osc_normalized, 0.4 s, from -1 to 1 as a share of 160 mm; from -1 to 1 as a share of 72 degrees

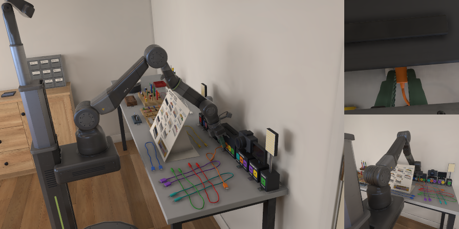R 711 -140 850, 33 -3 -94, -6 -100 1, 16. Base. Camera 25 -1458 1619, 28 89 -37, 94 -33 -7

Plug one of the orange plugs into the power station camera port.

[-0.030, 0.002, -0.001, 0.000, 0.004, 0.000, 0.53, 0.003, 0.000, 0.000]
